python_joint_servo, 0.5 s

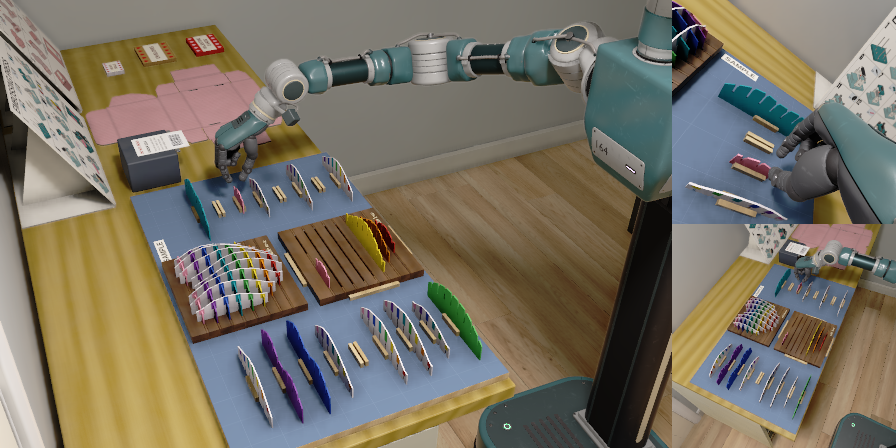R joints 51 61 -45 72 65 -51 8, 652 -450 82, 9 0 -100, 99 -5 9, 4, tips 15 33 124, 16 61 126, 6 44 74, -10 40 66, -22 39 60. Torso joints 659. Camera 956 889 947, -29 -75 -59, -93 37 -1
arm.servo_j([0.889, 1.064, -0.787, 1.257, 1.132, -0.892, 0.136])
arm.gripper.move(0.004)
arm.move_thumb(0.015, 0.033, 0.124)
arm.move_index(0.016, 0.061, 0.126)
arm.move_middle(0.006, 0.044, 0.074)
arm.move_ring(-0.010, 0.040, 0.066)
arm.move_little(-0.022, 0.039, 0.060)
torso.move(0.659)

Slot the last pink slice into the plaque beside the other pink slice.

arm.servo_j([0.853, 1.051, -0.790, 1.239, 1.123, -0.847, 0.134])
arm.gripper.move(0.002)
arm.move_thumb(0.015, 0.035, 0.124)
arm.move_index(0.017, 0.057, 0.126)
arm.move_ring(-0.010, 0.040, 0.065)
arm.move_little(-0.021, 0.039, 0.060)
